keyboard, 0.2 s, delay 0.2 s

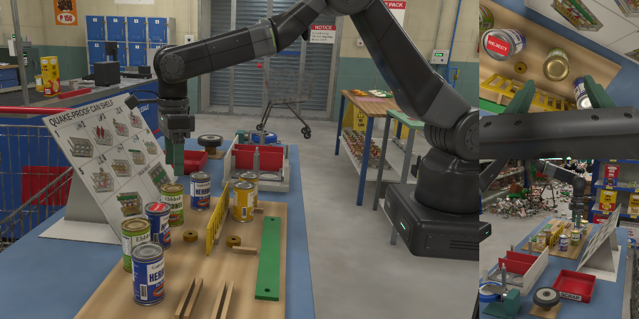R -139 269 823, 0 100 0, -38 0 92, 75. Base. Camera 419, 1 29 96, 100 -4 0

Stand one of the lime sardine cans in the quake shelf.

-
